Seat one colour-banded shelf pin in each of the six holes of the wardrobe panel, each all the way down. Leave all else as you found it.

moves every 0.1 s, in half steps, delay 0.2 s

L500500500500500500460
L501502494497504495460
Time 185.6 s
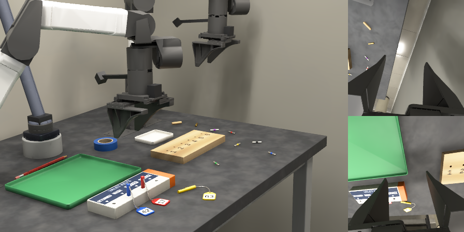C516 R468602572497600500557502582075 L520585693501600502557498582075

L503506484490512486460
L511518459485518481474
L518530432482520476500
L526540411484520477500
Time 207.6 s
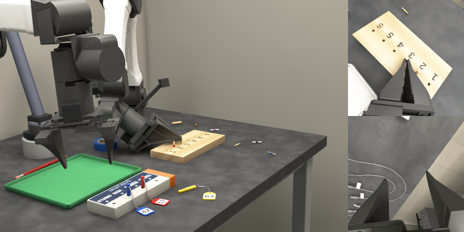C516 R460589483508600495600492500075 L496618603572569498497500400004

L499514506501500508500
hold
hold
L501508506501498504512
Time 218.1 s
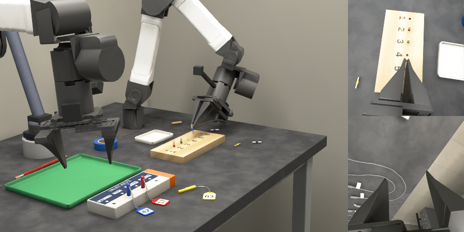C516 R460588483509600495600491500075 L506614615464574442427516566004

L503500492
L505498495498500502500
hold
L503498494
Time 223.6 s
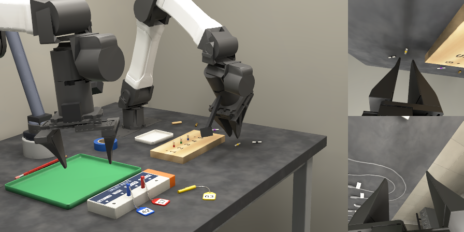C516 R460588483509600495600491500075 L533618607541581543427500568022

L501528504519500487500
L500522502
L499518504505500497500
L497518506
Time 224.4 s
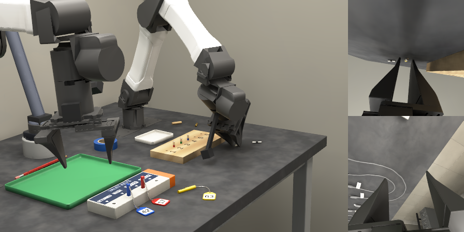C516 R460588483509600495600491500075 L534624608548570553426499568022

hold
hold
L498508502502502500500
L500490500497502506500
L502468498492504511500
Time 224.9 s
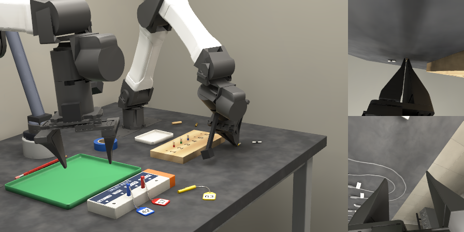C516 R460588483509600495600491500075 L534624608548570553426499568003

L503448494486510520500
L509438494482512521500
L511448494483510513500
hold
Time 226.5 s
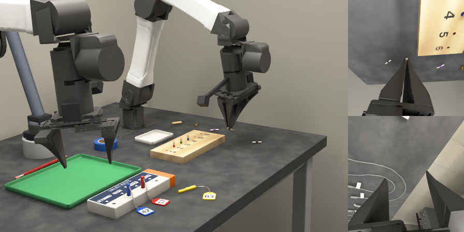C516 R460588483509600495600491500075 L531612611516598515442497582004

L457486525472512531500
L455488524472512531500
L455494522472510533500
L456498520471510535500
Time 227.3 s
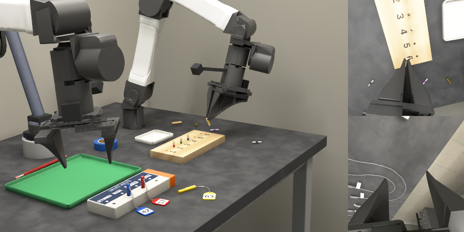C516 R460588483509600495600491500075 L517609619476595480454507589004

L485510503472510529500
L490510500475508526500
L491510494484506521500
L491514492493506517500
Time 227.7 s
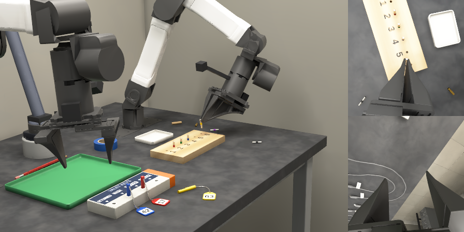C516 R460588483509600495600491500075 L513611620456584468459513590004

L493512493498504512500
L495508493499504508500
L495504493
L495502493499502504500
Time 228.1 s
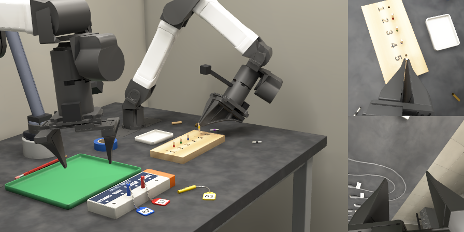C516 R460588483509600495600491500075 L512614620448578466460513591004

hold
hold
hold
L489506494501502508500
L479510494502504513500
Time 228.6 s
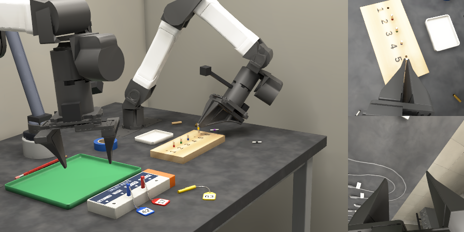C516 R460588483509600495600491500075 L511614619447578467461512591004

L477512494502504513500
L481508494500504510500
L491506494
L497506495
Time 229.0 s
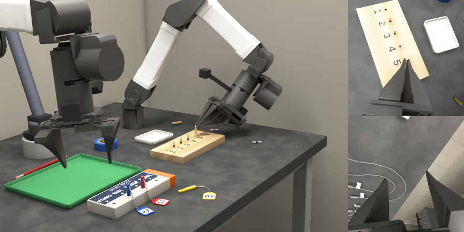C516 R460588483509600495600491500075 L509616619443576468462510592004

L499506496
L501504496499500504500
L499506496499500504500
L497512495
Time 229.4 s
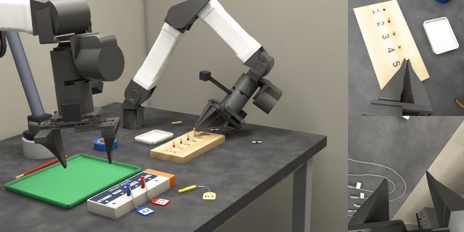C516 R460588483509600495600491500075 L508617618441575469463509592004

L497516495502500502500
L498520498500500500500
L498522498500500498500
L500522498
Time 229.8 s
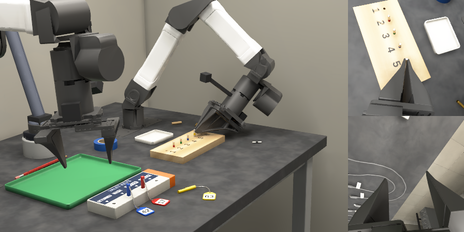C516 R460588483509600495600491500075 L508618618441574469462508592004

L500518498
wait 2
L496512501502500502512
L494506501504502501500
L498492500506504491500
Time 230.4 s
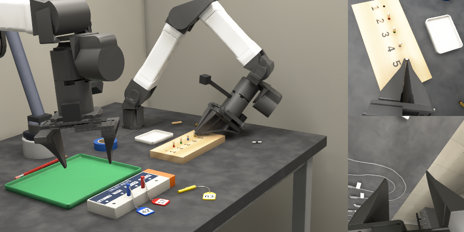C516 R460588483509600495600491500075 L508620618441575469463509592004

L506478499506506477500
L519466495506510465500
L532464494506510458506
L540472493508510459500
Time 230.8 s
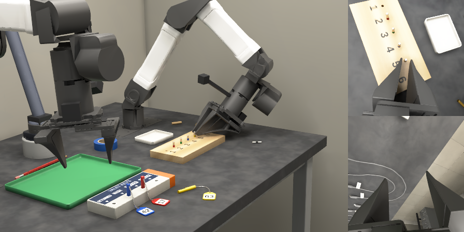C516 R460588483509600495600491500075 L508618618444578472465508593016

L550478493508510459500
L556482492508512459500
L563484491508512459500
L569484490508510457500
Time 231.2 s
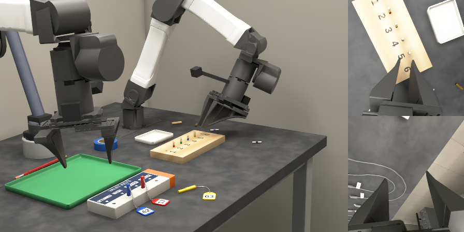C516 R460588483509599495600491500075 L514613617462590479473511596022

L573486491508512459500
L575492491508512459500
L575496491507512461500
L573492491507512461500
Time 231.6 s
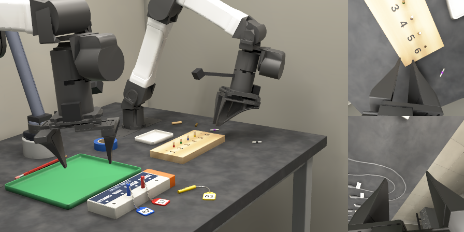C516 R460588483509599495600491500075 L525612616482597486483511598022

L569486490508512459500
L558490492507512461500
L550494493507512461500
L540498495507512461500
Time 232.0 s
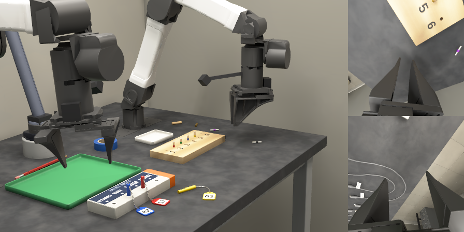C516 R460588483509599495600491500075 L537612615504600492492509599022

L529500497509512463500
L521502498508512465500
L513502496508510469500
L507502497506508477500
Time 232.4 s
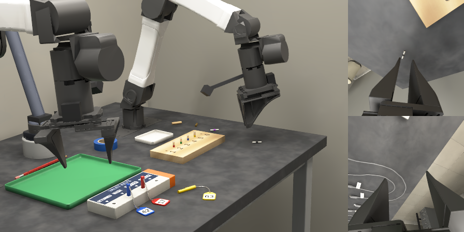C516 R460588483509599495600491500075 L545612614527596495500505600022

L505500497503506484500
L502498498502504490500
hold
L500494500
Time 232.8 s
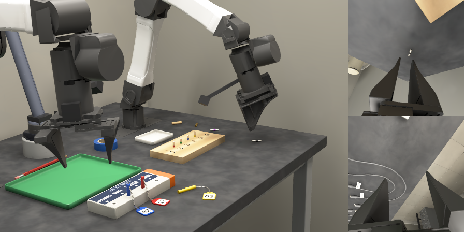C516 R460588483509599495600491500075 L547614613540591497505501600022

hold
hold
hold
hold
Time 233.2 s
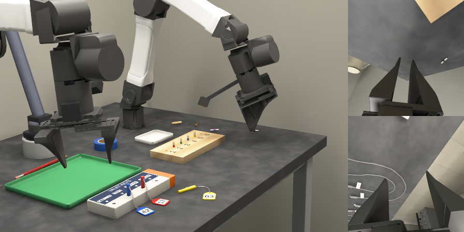C516 R460588483509599495600491500075 L547614613541591497506500600022

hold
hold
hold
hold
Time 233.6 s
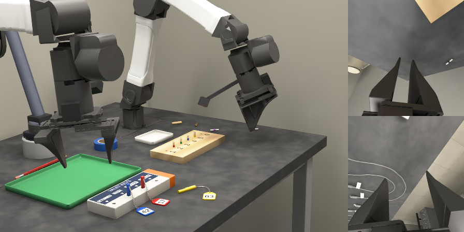C516 R460588483509599495600491500075 L547614613541591497506500600022

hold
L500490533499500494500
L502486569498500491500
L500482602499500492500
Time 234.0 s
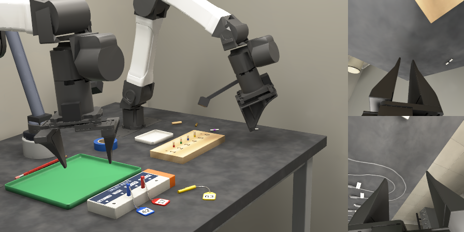C516 R460588483509599495600491500075 L547614613541591497506500600022

L504482613499498492500
L505488609499498492500
L505496594499500492500
L504510566
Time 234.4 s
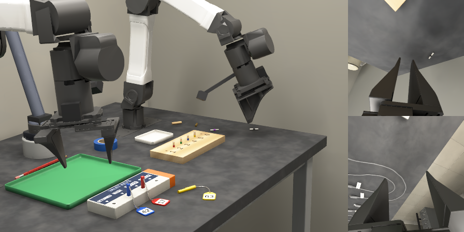C516 R460588483509599495600491500075 L548611629545589498505500600022

L503520537501500496500
L503516519500500498500
L501508506
hold
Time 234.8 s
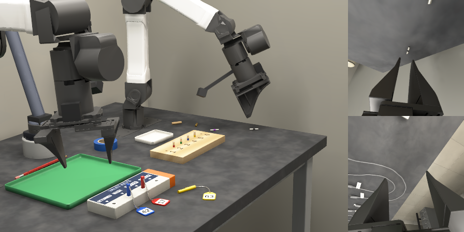C516 R460588483509599495600491500075 L549613643548588499504499600022

hold
L502506502502500488500
L506510503503500474500
L507514505504500466500
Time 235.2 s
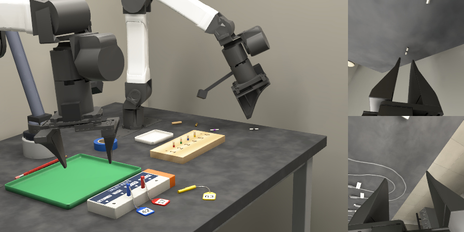C516 R460588483509599495600491500075 L549613643549587499504499600022

L510514500503502464500
L513516498503502462500
L506516499502500466500
L500520502
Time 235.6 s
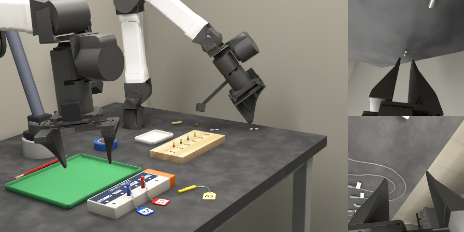C516 R460588483509599495600491500075 L550617644565576500504497600022

L496522501
L498518502503500496500
L498518502
L498516502
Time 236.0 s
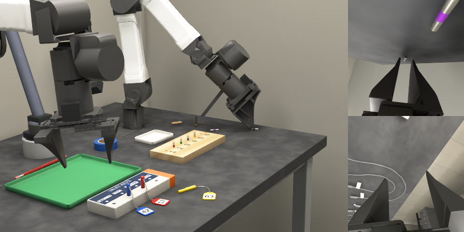C516 R460588483509599495600491500075 L551620644574568500503497600022

L496514501
L496512501504500503478
hold
hold
hold
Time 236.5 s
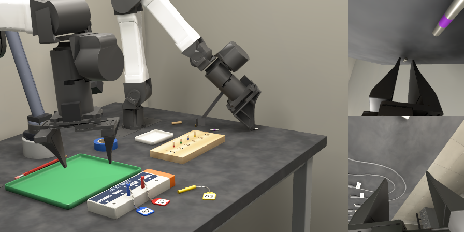C516 R460588483509599495600491500075 L551621644574567500503497600022

hold
hold
hold
hold
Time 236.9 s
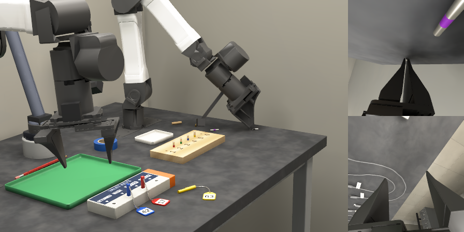C516 R460588483509599495600491500075 L551621644574567500503497600004

L495508503
L500488502499500506500
L504468499494498511500
L506454499490496523500
L510448502489492526500
L510460502492492519500
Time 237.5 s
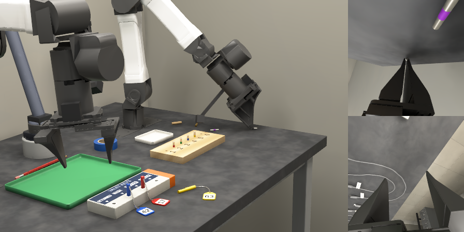C516 R460588483509599495600491500075 L551619644570572499503498600004

L504482501
hold
hold
L502498500494496513500
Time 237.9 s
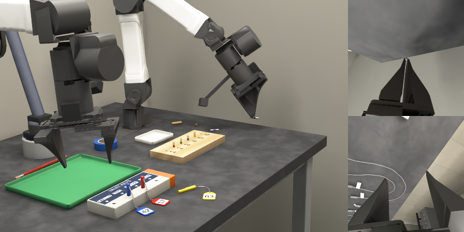C516 R460588483509599495600491500075 L552613644562578499499502600004

L500496498490492523500
L497492495486490530500
L491490492484490534500
L484490489483488538500
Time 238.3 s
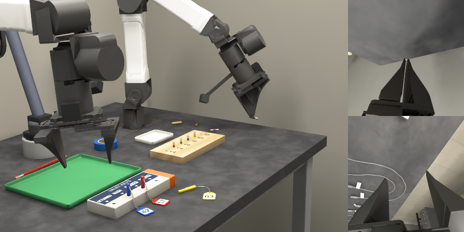C516 R460588483509599495600491500075 L551613644555583498496505600004

L476492485483488538500
L469494482485488538500
L463494479485488538500
L458494472485490536500
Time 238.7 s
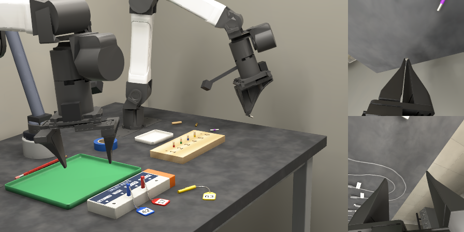C516 R460588483509599495600491500075 L548611642535593493488512599004

L453494469483490536500
L449496468483490536500
L449496466483490538500
L447494466485488538500
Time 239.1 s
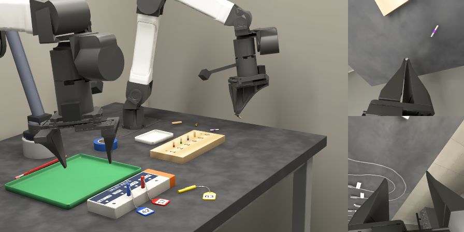C516 R460588483509599495600491500075 L539610637513598486479517596004

L447494468485488538500
L446498472485488538500
L449502477485488538500
L453504477485488540500
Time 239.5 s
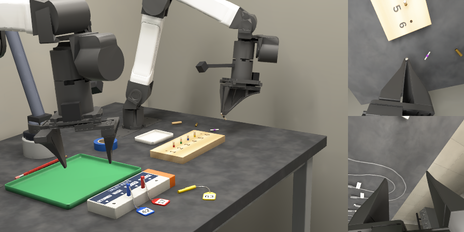C516 R460588483509599495600491500075 L528610633490597477467519593004

L457504480485488540500
L466506484485488540500
L478504488483488536500
L485506491484488534500
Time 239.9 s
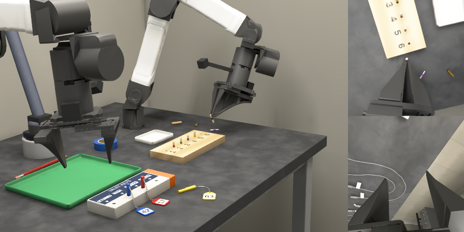C516 R460588483509599495600491500075 L521610629473591469459518589004

L491506492486490530500
L494512491492496523500
L492514488495502517500
L493512493498504512500
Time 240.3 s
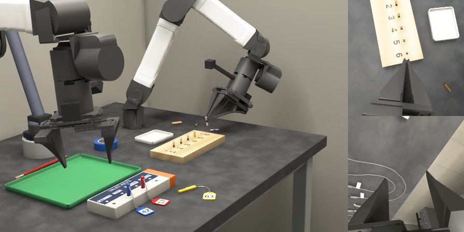C516 R460588483509599495600491500075 L517612627456579459449515584004

L493508493
L495504493499502506500
hold
hold
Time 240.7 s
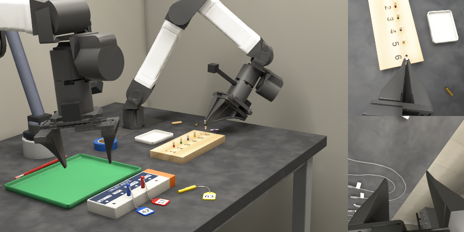C516 R460588483509599495600491500075 L516614627451577459449513585004

hold
hold
L487504492499504508500
L480510488498506512500
L477510490500506512500
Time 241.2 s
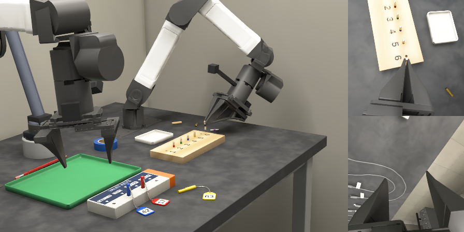C516 R460588483509599495600491500075 L516615627450576459449512585004

L483508493
L491506496499502508500
L497506495
L497506495
